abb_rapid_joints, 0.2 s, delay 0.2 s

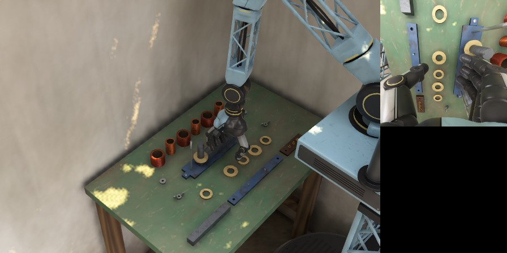R joints -16 46 6 133 -2 0 18, 474 185 924, 0 8 -100, 100 7 1, 77, tips 0 -49 176, 30 46 178, 0 52 178, -30 46 178. Torso joints 699. Camera -345 1143 2269, 52 -49 -70, -69 -72 -1
MoveAbsJ [-16.1,45.5,5.9,132.7,-2.2,0.2,18.4], vmax, fine, tool0;
g_MoveTo 76.9;
Set_thumb [0.0,-48.5,176.0];
Set_index [30.3,46.2,178.0];
Set_middle [0.0,51.7,177.9];
Set_ring [-30.3,46.2,178.0];
Set_torso [698.5];

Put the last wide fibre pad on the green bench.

MoveAbsJ [-7.2,46.2,13.8,123.5,-2.8,9.3,15.6], vmax, fine, tool0;
g_MoveTo 73.8;
Set_thumb [0.0,-49.4,176.0];
Set_index [30.3,46.5,178.1];
Set_middle [0.0,48.1,178.1];
Set_ring [-30.3,46.4,178.1];
